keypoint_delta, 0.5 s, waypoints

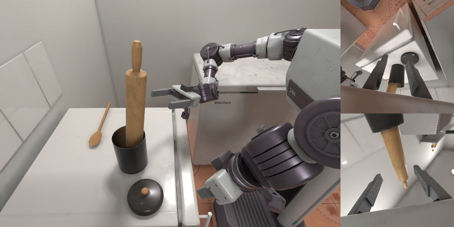R -22 348 510, -71 -30 -63, 66 0 -75, 82. L 97 411 235, -26 91 32, -77 0 -64, 46. Camera 563, 1 63 78, 100 -1 0

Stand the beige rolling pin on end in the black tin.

R511497510497500503503500496 L499500500501501500501501500
